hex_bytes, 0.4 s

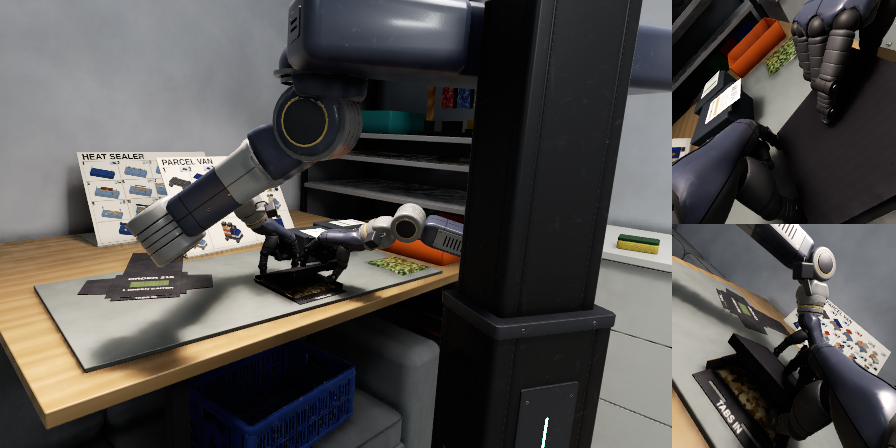R -27 315 994, -42 89 18, -82 -45 35, 30, tips 13 20 123, 15 87 125, 7 44 74, -10 40 66, -21 39 60. L -123 339 1070, -1 100 -1, -75 -1 -66, 48, tips 13 -4 124, 14 -90 125, 6 -44 73, -10 -41 65, -22 -39 59. Base. Camera 363, 1 20 98, 100 -4 0

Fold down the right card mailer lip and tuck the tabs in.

8127C583997A7FB808B8B81F8217F880F7A87FF7F38028078017FE7F28008008008008008008008008007D8800800800800800800800800800800800800800800800800800800
